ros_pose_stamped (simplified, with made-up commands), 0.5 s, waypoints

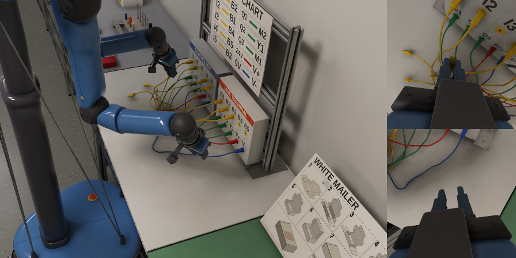R 385 -393 158, 41 28 -87, 56 -83 0, 26. L 465 92 153, 37 20 -91, 46 -89 0, 11. Base. Camera -97 -1372 1182, 32 69 -65, 92 -38 5
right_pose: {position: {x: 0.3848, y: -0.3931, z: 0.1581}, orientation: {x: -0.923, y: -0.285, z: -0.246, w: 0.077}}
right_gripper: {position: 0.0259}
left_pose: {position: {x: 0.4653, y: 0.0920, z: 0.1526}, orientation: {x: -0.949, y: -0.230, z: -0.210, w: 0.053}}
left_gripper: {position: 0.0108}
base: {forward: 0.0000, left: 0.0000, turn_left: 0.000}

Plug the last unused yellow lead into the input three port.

left_pose: {position: {x: 0.5285, y: 0.0584, z: 0.1583}, orientation: {x: -0.976, y: -0.007, z: -0.218, w: 0.002}}
left_gripper: {position: 0.0001}
base: {forward: 0.0002, left: 0.0000, turn_left: 0.000}
